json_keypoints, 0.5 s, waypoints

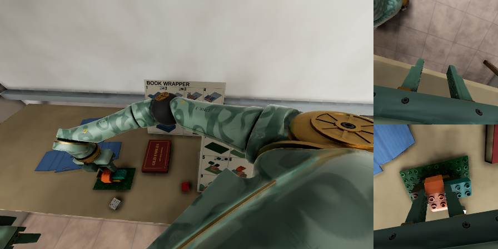R 500 59 83, 0 0 -100, -66 -75 0, 30. L 445 321 85, 0 0 -100, 65 76 0, 42. Base. Head -41 49. Camera 129 -52 595, 50 -44 -75, -66 -75 0
{"right": {"points": [500.3, 59.2, 203.3, 516.6, 77.7, 83.2, 483.6, 39.8, 83.4]}, "left": {"points": [445.1, 321.1, 204.9, 465.2, 345.1, 84.9, 424.6, 297.8, 84.8]}, "base": [0.0, 0.0, 0.000], "head": [-0.720, 0.849]}

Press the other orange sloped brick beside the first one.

{"right": {"points": [498.9, 60.0, 203.8, 519.9, 82.4, 83.7, 479.4, 35.1, 83.9]}, "left": {"points": [445.5, 321.6, 204.6, 466.7, 345.1, 84.8, 425.6, 298.3, 84.5]}, "base": [0.0, 0.1, 0.000]}
